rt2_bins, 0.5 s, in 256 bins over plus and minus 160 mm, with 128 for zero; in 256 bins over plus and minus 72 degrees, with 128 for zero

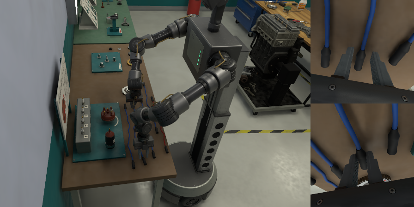R 451 -145 29, -1 -41 -91, 100 -2 0, 16. L 460 313 26, -2 22 -98, -100 -7 0, 31. Base. Camera 693 1225 1251, -21 -72 -66, -97 21 8

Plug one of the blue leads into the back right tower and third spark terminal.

0 128 128 128 128 128 128 254 128 142 121 128 128 129 182 128 128 128
